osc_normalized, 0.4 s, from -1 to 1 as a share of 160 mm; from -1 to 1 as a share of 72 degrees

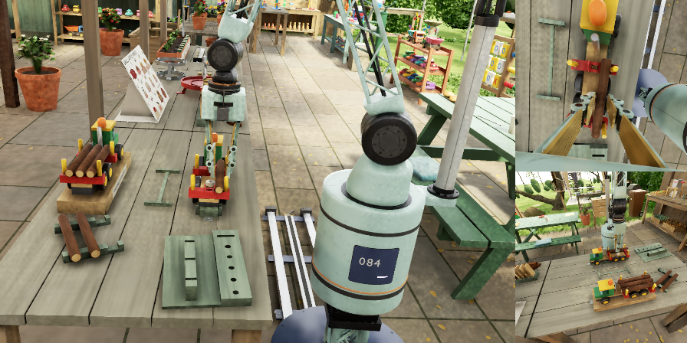R -51 -447 108, 0 0 -100, -6 100 0, 31. Base. Camera 1236 -369 667, -92 2 -40, -1 100 7

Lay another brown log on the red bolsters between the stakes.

[0.069, -0.085, 0.273, 0.002, 0.000, 0.007, 0.65, 0.000, 0.000, 0.000]
